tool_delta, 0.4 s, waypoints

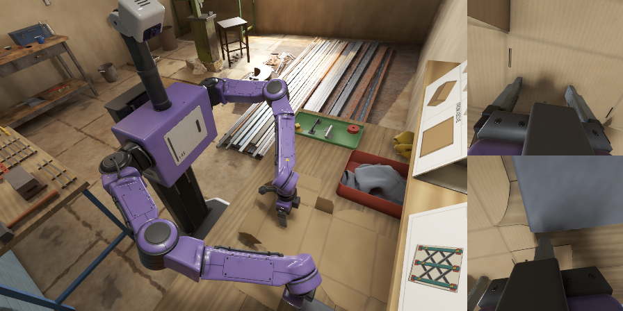R 84 775 162, 0 100 0, -49 0 -87, 0. L 114 799 445, 8 100 -4, -48 0 -88, 90. Base. Camera 815, -9 71 70, 99 13 0

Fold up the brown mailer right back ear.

R501495529500500500501 L498499516500500500501 B500500500
